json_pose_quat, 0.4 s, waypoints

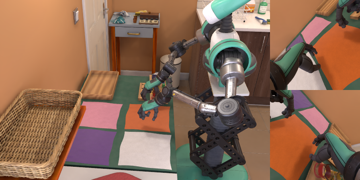R 414 58 850, 1 0 -100, 98 20 0, 40, tips 15 19 124, 24 74 125, 7 74 125, -10 40 66, -22 39 60. L 413 244 849, 1 0 -100, -98 18 -1, 40, tips 15 -20 124, 24 -74 125, 6 -74 125, -10 -40 66, -22 -39 60. Base. Camera 362 1499 1782, 9 -85 -52, -99 -10 1
{"right": {"position": [0.414, 0.058, 0.850], "rotation": [0.002, 0.631, 0.776, 0.001], "gripper": 0.040, "thumb": [0.015, 0.019, 0.124], "index": [0.024, 0.074, 0.125], "middle": [0.007, 0.074, 0.125], "ring": [-0.010, 0.040, 0.066], "little": [-0.022, 0.039, 0.060]}, "left": {"position": [0.413, 0.244, 0.849], "rotation": [0.002, -0.638, 0.770, -0.002], "gripper": 0.040, "thumb": [0.015, -0.020, 0.124], "index": [0.024, -0.074, 0.125], "middle": [0.006, -0.074, 0.125], "ring": [-0.010, -0.040, 0.066], "little": [-0.022, -0.039, 0.060]}, "base": [0.000, 0.000, 0.000]}

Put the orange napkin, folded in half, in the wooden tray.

{"right": {"position": [0.416, 0.057, 0.841], "rotation": [0.003, 0.627, 0.779, 0.002], "gripper": 0.039, "middle": [0.007, 0.074, 0.126], "little": [-0.021, 0.038, 0.059]}, "left": {"position": [0.415, 0.242, 0.840], "rotation": [0.002, -0.639, 0.769, -0.002], "index": [0.023, -0.075, 0.125], "little": [-0.021, -0.039, 0.060]}}
